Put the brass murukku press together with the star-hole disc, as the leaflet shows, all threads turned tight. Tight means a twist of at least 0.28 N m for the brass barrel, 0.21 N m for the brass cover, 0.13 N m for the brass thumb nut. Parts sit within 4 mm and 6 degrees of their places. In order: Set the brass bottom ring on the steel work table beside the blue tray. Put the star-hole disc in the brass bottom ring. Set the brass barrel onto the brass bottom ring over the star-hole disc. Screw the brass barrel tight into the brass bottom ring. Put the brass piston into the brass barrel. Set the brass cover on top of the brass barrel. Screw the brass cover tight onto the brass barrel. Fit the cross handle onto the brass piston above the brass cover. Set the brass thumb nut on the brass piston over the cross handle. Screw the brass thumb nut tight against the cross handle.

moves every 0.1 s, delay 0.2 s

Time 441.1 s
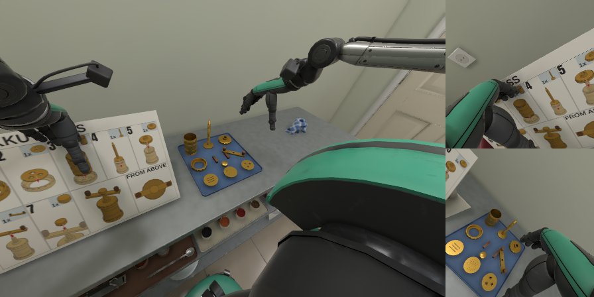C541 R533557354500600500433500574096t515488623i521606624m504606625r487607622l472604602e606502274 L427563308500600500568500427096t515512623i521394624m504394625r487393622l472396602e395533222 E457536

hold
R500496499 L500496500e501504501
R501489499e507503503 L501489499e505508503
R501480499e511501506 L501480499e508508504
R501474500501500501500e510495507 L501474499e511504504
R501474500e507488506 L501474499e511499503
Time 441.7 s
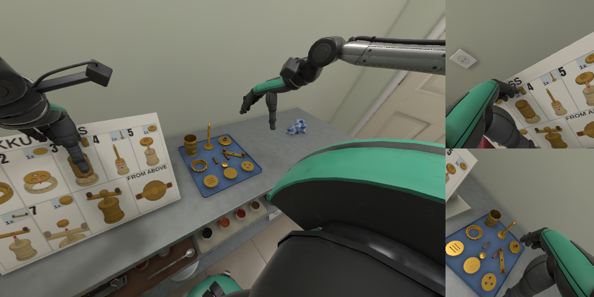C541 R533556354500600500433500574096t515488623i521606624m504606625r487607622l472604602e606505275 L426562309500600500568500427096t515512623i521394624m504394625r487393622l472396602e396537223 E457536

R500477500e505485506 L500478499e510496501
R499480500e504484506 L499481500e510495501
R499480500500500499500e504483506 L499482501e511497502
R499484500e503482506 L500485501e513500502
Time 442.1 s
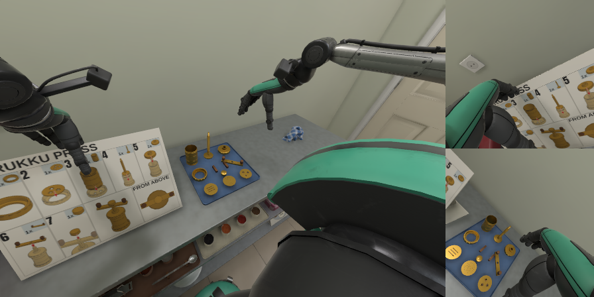C539 R529556357499600501433499574096t515488623i521606624m504606625r487607622l472604602e606511281 L423562312500600500568501427096t515512623i521394624m504394625r487393622l472396602e397547227 E457536

R499491501e502486505 L499492501e512506501
R500498500499500500500 L499499500e508508501
R500501500 Le503507501
hold
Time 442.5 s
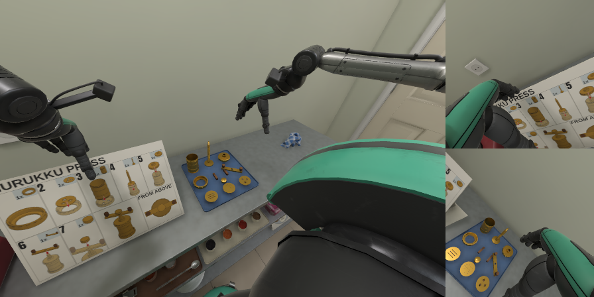C538 R527560360500600501432500574096t515488623i521606624m504606625r487607622l472604602e606513285 L421566314500600500568500427096t515512623i521394624m504394625r487393622l472396602e400556230 E457536

hold
hold
B500498499
B499494496
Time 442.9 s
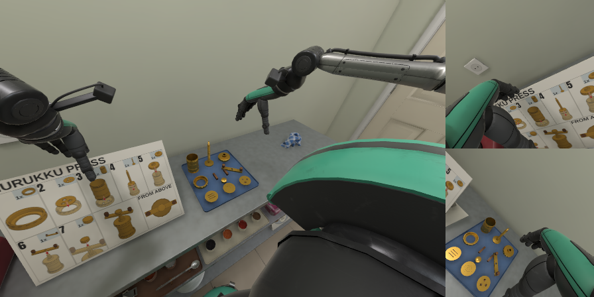C538 R527560360500600500432500574096t515488623i521606624m504606625r487607622l472604602e606513285 L421566314500600500568500427096t515512623i521394624m504394625r487393622l472396602e401557230 E457536

B499488493
B499482489
B498476486
B497471482
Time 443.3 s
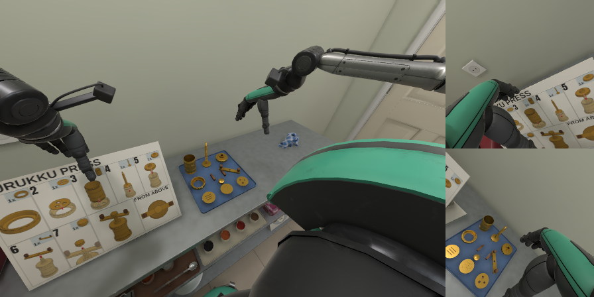C538 R527559360500600500432500574096t515488623i521606624m504606625r487607622l472604602e606513286 L421566314500600501568501427096t515512623i521394624m504394625r487393622l472396602e401557230 E457536

B497466479
L502499500 B497462476
B496458474
B495454471
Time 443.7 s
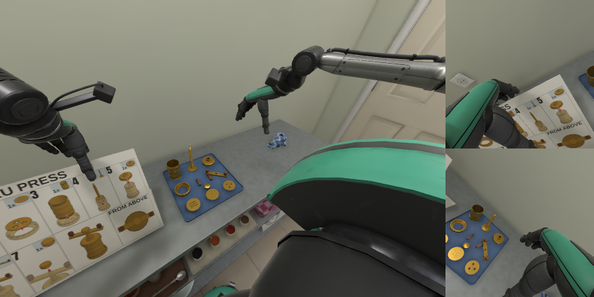C538 R527560360500600500432500574096t515488623i521606624m504606625r487607622l472604602e604513285 L421566314500600500568501427096t515512623i521394624m504394625r487393622l472396602e399557228 E457536

B495451469
B495448468
B495447468
B494446467
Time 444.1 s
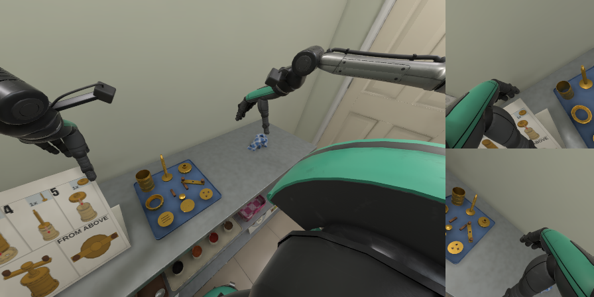C538 R527560360500600500432500574096t515488623i521606624m504606625r487607622l472604602e603513285 L421566314500600500568501427096t515512623i521394624m504394625r487393622l472396602e399557227 E457536

B494446466
B495446467
B495448468
B495450469
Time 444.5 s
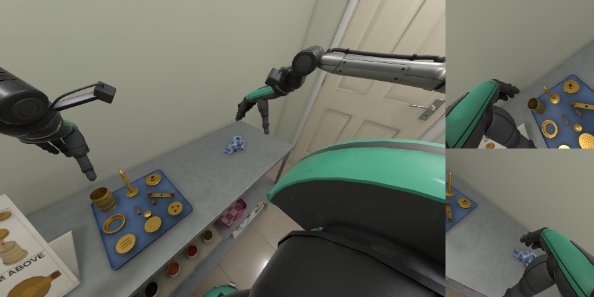C538 R527560360500600500432500574096t515488623i521606624m504606625r487607622l472604602e603513284 L421566314500600500568501427096t515512623i521394624m504394625r487393622l472396602e399557227 E457536

B495452470
B496455472
B496458474
R499499499 B496463477
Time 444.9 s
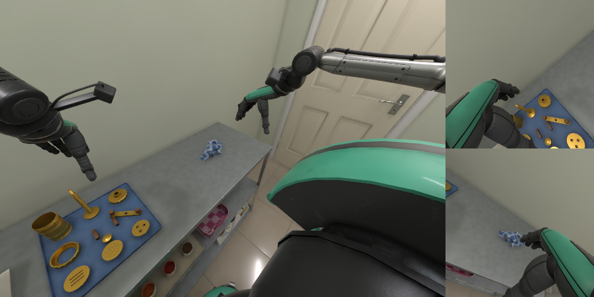C538 R527560360500600500432500574096t515488623i521606624m504606625r487607622l472604602e603513284 L421566314499600500568501427096t515512623i521394624m504394625r487393622l472396602e399557227 E457536

B497468480
B498473483
B498478486
B499484490
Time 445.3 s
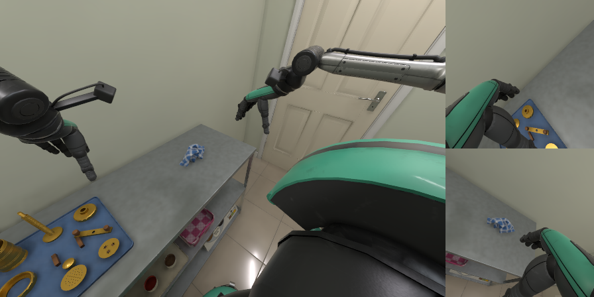C538 R527560360500600500432500574096t515488623i521606624m504606625r487607622l472604602e604513284 L421565314499600500568501427096t515512623i521394624m504394625r487393622l472396602e399557228 E457536

B499490494
hold
hold
hold
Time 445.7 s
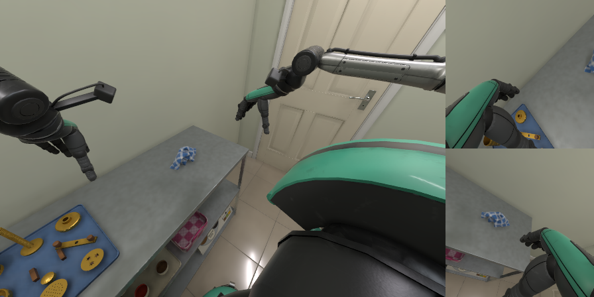C538 R527560360500600500432500574096t515488623i521606624m504606625r487607622l472604602e605513285 L421565314499600500568501427096t515512623i521394624m504394625r487393622l472396602e400557229 E457536

E507501
E528504
E559509
E593514
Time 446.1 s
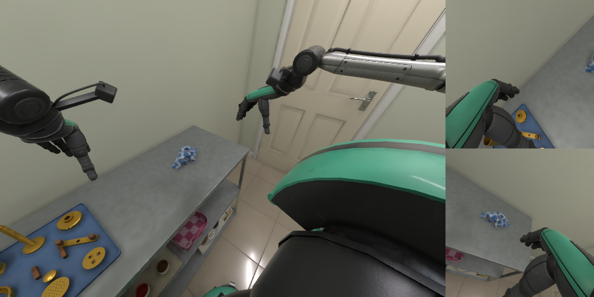C538 R529559359500600500433500575096t515488623i521606624m504606625r487607622l472604602e607513284 L422565315500600500567501426096t515512623i521394624m504394625r487393622l472396602e401557232 E458536

E622519
E642522
E650523
E645522
